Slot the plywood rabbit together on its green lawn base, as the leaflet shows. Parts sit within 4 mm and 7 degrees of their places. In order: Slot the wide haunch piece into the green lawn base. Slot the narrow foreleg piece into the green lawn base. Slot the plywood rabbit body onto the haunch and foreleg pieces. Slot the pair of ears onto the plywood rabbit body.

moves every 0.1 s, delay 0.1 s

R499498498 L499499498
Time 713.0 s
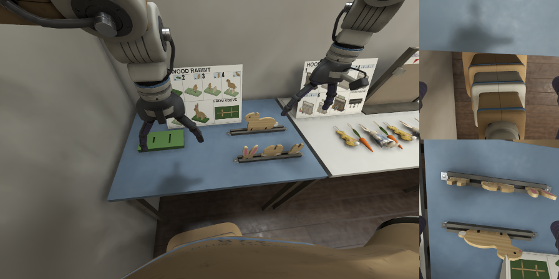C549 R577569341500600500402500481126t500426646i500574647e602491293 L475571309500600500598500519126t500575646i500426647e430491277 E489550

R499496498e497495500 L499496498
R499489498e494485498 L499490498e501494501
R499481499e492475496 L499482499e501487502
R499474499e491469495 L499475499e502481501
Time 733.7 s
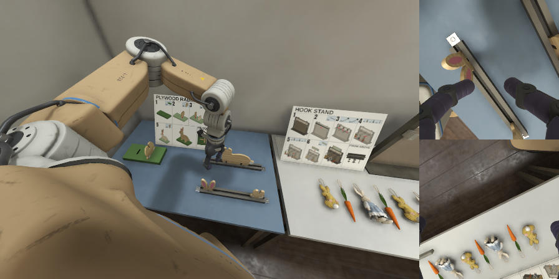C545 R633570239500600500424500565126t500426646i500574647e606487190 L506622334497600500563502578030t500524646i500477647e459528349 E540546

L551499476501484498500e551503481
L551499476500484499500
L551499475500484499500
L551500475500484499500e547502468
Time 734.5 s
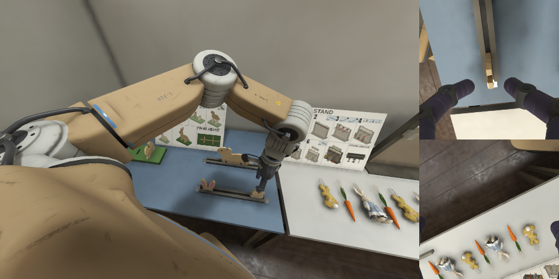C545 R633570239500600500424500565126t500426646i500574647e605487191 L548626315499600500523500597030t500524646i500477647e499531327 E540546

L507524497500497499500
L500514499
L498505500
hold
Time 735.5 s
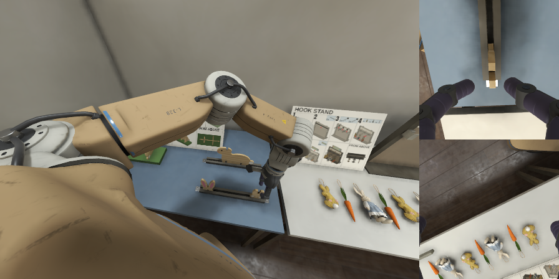C545 R633570239500600500424500565126t500426646i500574647e605487191 L552634314499600500518500598030t500524646i500477647e505539321 E540546

hold
L498498500
hold
L498501500
L498508500
L498515500
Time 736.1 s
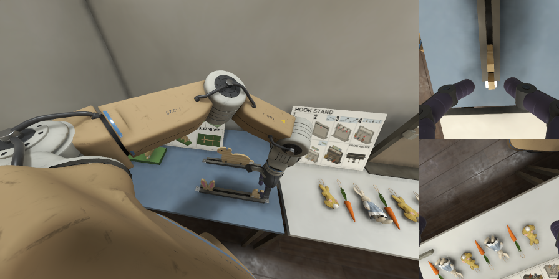C545 R633570239500600500424500565126t500426646i500574647e605487191 L551634314499600500518500598030t500524646i500477647e504539322 E540546

L498520500
L498522501
L498523500
L498521500t500495500i500505500
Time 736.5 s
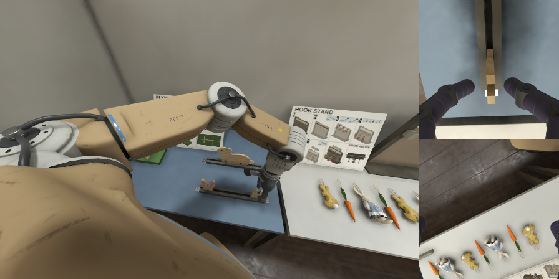C545 R633570239500600500424500565126t500426646i500574647e605487191 L551643314499600500518500598030t500524646i500477647e505545320 E540546

L498517500
L498512500t500495500i500505500
Lt500495500i500506500
L498501500t500495500i500505500
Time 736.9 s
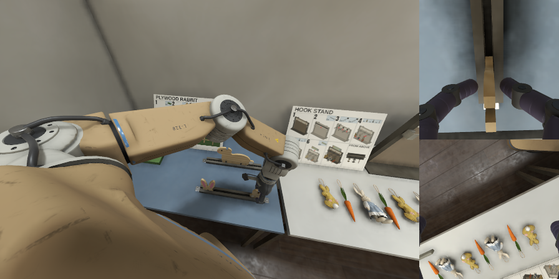C545 R633570239500600500424500565126t500426646i500574647e605487191 L551651314499600500518500598021t500519646i500481647e506551318 E540546

Lt500495500i500506500
Lt500495500i500506500
Lt500495500i500506500
Lt500495500i500506500
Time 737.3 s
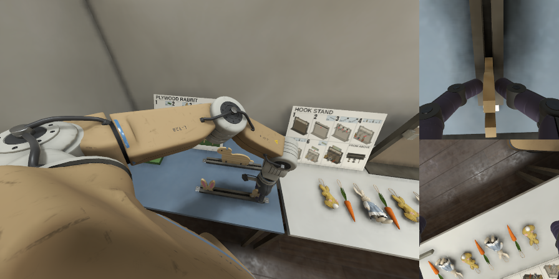C545 R633570239500600500424500565126t500426646i500574647e605487191 L551651314499600500518500598009t500513646i500487647e506551317 E540546

Lt500499500i500502499
Lt500492496i500513494
Lt500483491i500526485
Lt500475485i500536476
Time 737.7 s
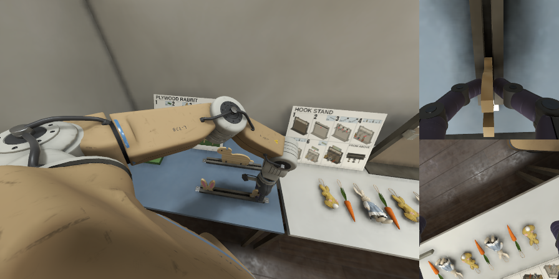C545 R633570239500600500424500565126t500426646i500574647e605487191 L551651314499600500518500598004t500511646i500490647e506551318 E540546

L498493499t500477486i500535477
L498480499t500477487
L498466500500498500500
L498455500500494500500
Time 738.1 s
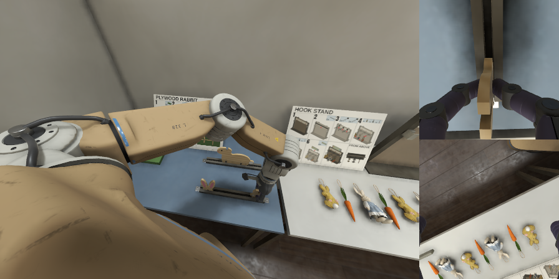C545 R633570239500600500424500565126t500426646i500574647e605487191 L551648314500600500518500598001t500509645i500491646e505549319 E540546

L494449501500490500500
L484450506500488500500
L472457511500488500500e476467525
L460472516499487500500e468470528
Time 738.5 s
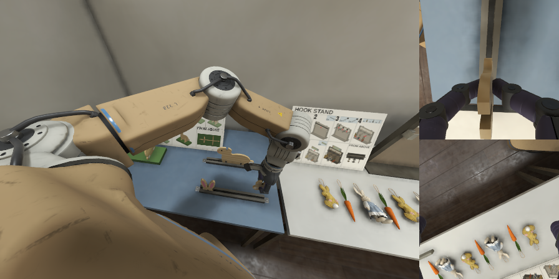C545 R633570239500600500424500565126t500426646i500574647e605487191 L549628315500600501505499600001t500509645i500491646e501536326 E540546

L450486520499487501500e462478529
L447495521499487501500e459490528
L447498521499487501500
L446499521499487501500
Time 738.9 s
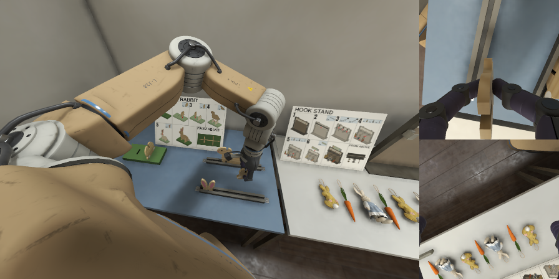C545 R633570239500600500424500565126t500426646i500574647e605487190 L530621323501600501486499599001t500509645i500491646e485526339 E540546

L446500521500487501500
L447500521500487500500
L447499521500487500500
L447499521500488501500e448499507
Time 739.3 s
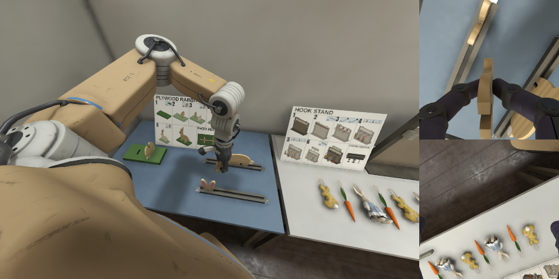C545 R633571239500600500424500565126t500426646i500574647e606487190 L508621333501600500468500595001t500509645i500491646e463527348 E540546

L448499521500488501500e447499503
L447499521500487500500e445502498
L447499521500487500500
L448499520500487501500
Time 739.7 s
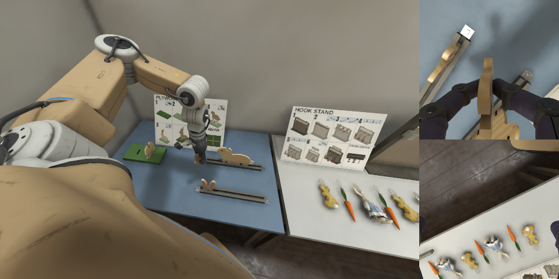C545 R633570239500600500424500565126t500426646i500574647e606487190 L486621342501600500451500587001t500509645i500491646e439527350 E540546

L447498521500487501500
L449499521500488501500
L448499521500487501500
L448498521500487500500
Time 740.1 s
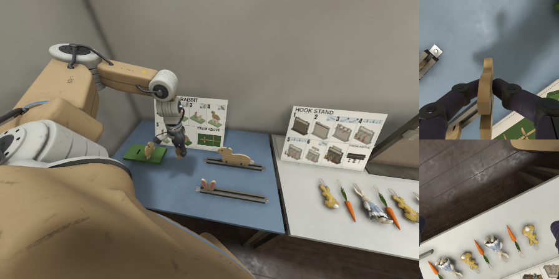C545 R634570239500600500424500565126t500426646i500574647e606487190 L465621351501600499435501576001t500509645i500491646e416531344 E540546

L449498520501487500500
L447498521501487501500
L450499520501488501500
L459499516501490501500
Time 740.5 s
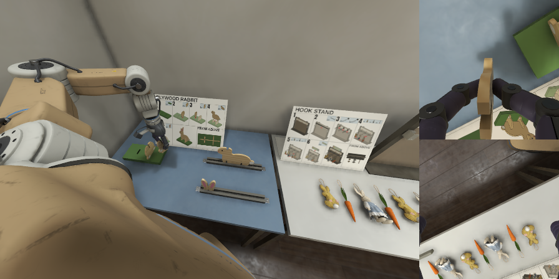C545 R634570239500600500424500565126t500426646i500574647e606487191 L442621361501600499422501562001t500509645i500491646e400536334 E540546

L466499514501491501500
L465498515500491501500
L458497517500490501500
L452498519501488501500
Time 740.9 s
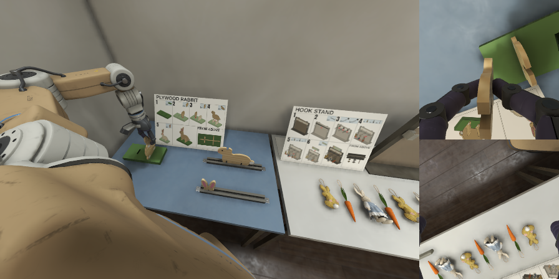C545 R634570239500600500424500565126t500426646i500574647e606487191 L426621368501600499414502550001t500509645i500491646e394539328 E540546

L449499520501487501500
L451504520501487501500
L458517517501488501500
L468530514501488501500
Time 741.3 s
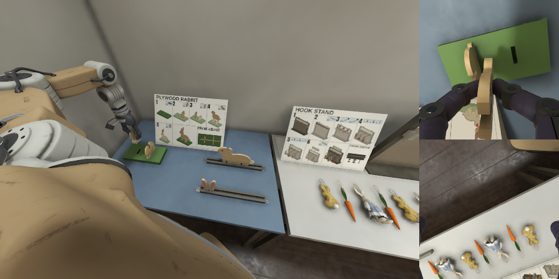C545 R634570239500600500424500565126t500426646i500574647e606487191 L405622376501600499406502534001t500509645i500491646e394539328 E540546

L482538508501489501500
L493540503501490501500
L500534500
L502524499
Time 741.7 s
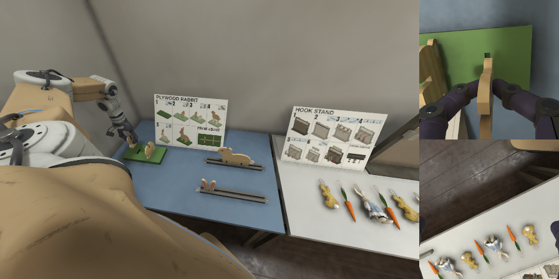C545 R634570239500600500424500565126t500426646i500574647e606487190 L396637380501600499402501518001t500509645i500491646e399541333 E540546

L502511498
hold
hold
hold
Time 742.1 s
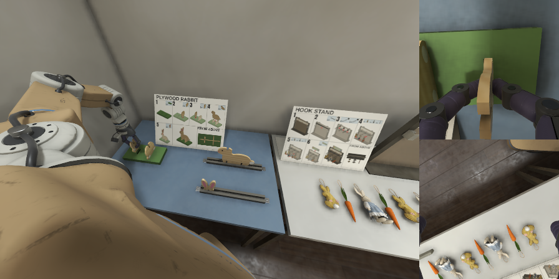C545 R634570239500600500424500565126t500426646i500574647e606487190 L396644380501600500401501517001t500509645i500491646e401543334 E540546

hold
hold
L502498498
hold
L501498499
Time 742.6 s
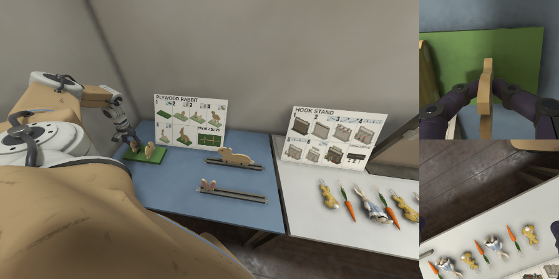C545 R634570239500600500424500565126t500426646i500574647e606487190 L396644380501600500401501517001t500509645i500491646e401543334 E540546

hold
hold
hold
L500500498500499498500
L500502499499499495500
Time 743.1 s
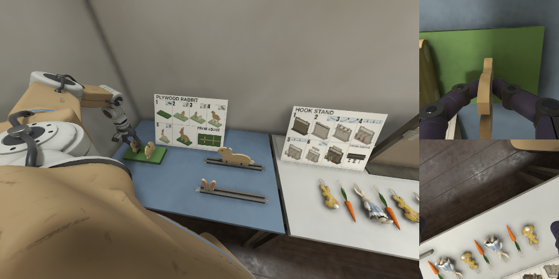C545 R634570239500600500424500565126t500426646i500574647e606487190 L397644381501600500401501517001t500509645i500491646e401543334 E540546

L500503499
L500503499
L500503498
L500503498
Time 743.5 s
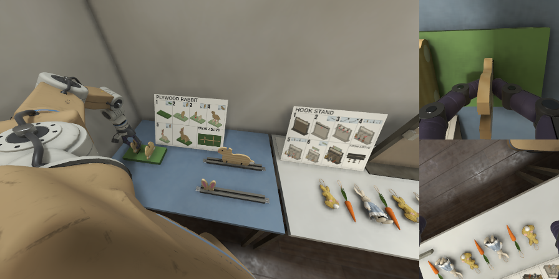C545 R634570239500600500424500565126t500426646i500574647e606487190 L396646380505600499401505516001t500509645i500491646e403544335 E540546

L500503499
L500503499
L500503499
L500503498
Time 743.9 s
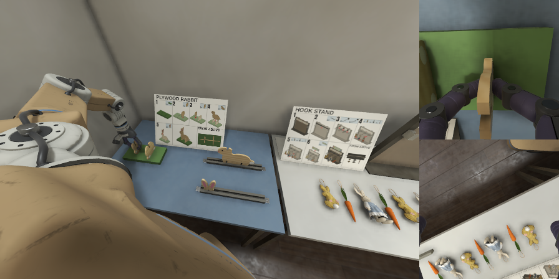C545 R634570239500600500424500565126t500426646i500574647e606487190 L396648381505600499401505516001t500509645i500491646e403545336 E540546

L500503498
L500503499
L500503499
L500503499
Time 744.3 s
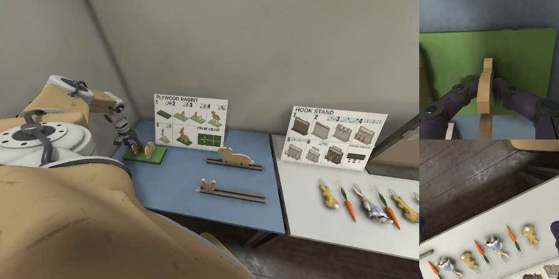C545 R634570239500600500424500565126t500426646i500574647e606487190 L396650381505600499401505516001t500509645i500491646e404546336 E540546

L500501498
hold
hold
hold
hold
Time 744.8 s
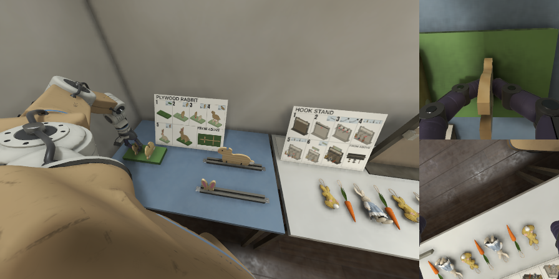C545 R634570239500600500424500565126t500426646i500574647e606487190 L396651381505600499401505516001t500509645i500491646e405547337 E540546

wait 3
Lt500486494i500523488
L500497498t500498499i500504498
Lt500502500i500498500
Lt500503500i500496500
Lt500508500i500492500
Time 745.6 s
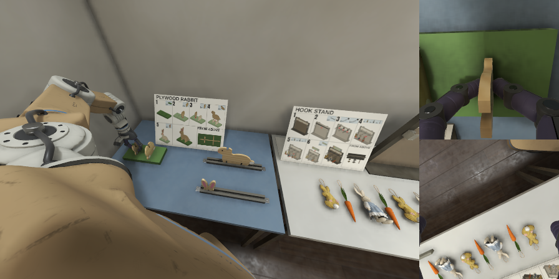C545 R634570239500600500424500565126t500426646i500574647e606487190 L396651380505600499401505516006t500511645i500489646e404547336 E540546

L501498499t500514500i500487500
Lt500511500i500490500
Lt500506500
L500496499
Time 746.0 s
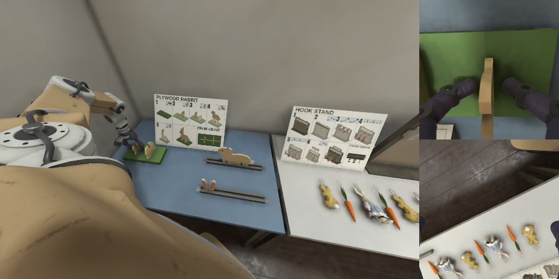C545 R634570239500600500424500565126t500426646i500574647e606487190 L396651381505600499401505516029t500523645i500478646e405547336 E540546

L500484499
L500470499
L500457498501503500500
L502450497500507500500
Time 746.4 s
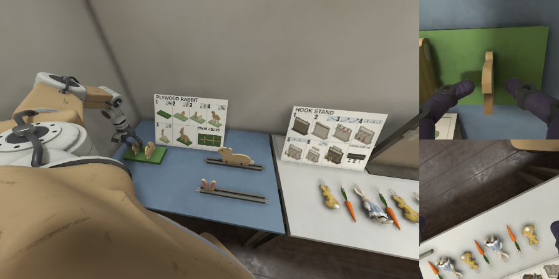C545 R634570239500600500424500565126t500426646i500574647e606487190 L396643381505600499401505516030t500524645i500477646e402544335 E540546

L510448496500512500500
L521452495500515500500
L536464493500518500500
L548480492500518501500
